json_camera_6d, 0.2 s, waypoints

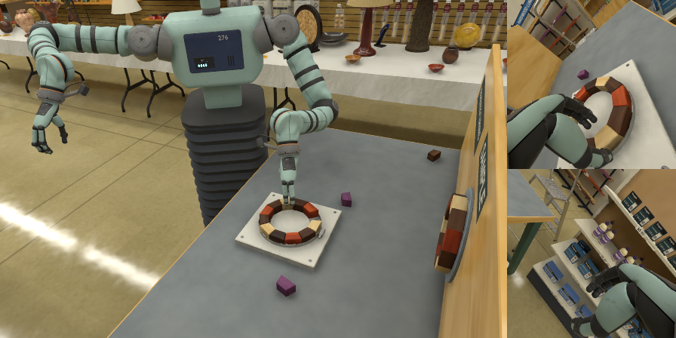R -537 -65 944, 7 82 56, -37 55 -75, 41, tips 12 12 104, 17 66 105, 4 67 105. L 95 76 973, 8 82 56, -3 -56 83, 41, tips 12 -12 104, 18 -66 106, 3 -66 105. Base. Camera 676, -8 -83 -56
{"right": {"position": [-0.537, -0.065, 0.944], "rotation": [0.928, 0.150, -0.342, -0.366, 0.547, -0.753], "gripper": 0.041, "thumb": [0.012, 0.012, 0.104], "index": [0.017, 0.066, 0.105], "middle": [0.004, 0.067, 0.105]}, "left": {"position": [0.095, 0.076, 0.973], "rotation": [-0.996, 0.082, 0.018, -0.031, -0.561, 0.827], "gripper": 0.041, "thumb": [0.012, -0.012, 0.104], "index": [0.018, -0.066, 0.106], "middle": [0.003, -0.066, 0.105]}, "base": [0.000, 0.000, 0.000]}

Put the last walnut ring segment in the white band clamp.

{"right": {"position": [-0.538, -0.065, 0.944], "rotation": [0.928, 0.150, -0.342, -0.366, 0.547, -0.753], "gripper": 0.041, "thumb": [0.013, 0.012, 0.104], "index": [0.017, 0.066, 0.105], "middle": [0.004, 0.067, 0.105]}, "left": {"position": [0.122, 0.054, 0.968], "rotation": [-0.995, 0.101, -0.008, -0.063, -0.559, 0.826], "gripper": 0.042, "thumb": [0.012, -0.012, 0.104], "index": [0.018, -0.066, 0.105], "middle": [0.003, -0.066, 0.105]}, "base": [0.000, 0.000, 0.000]}
